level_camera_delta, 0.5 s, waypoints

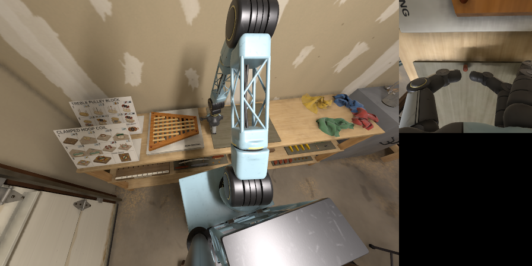R 102 872 597, 0 100 -1, -7 1 100, 16, tips 0 -21 158, 30 121 160, 0 18 160, -30 124 157. Base. Head -16 57. Camera 930, 0 84 54, 100 0 0

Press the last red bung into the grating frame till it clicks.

R501505500500500500499t500500500i500504496m500500500r500500500 B500500499
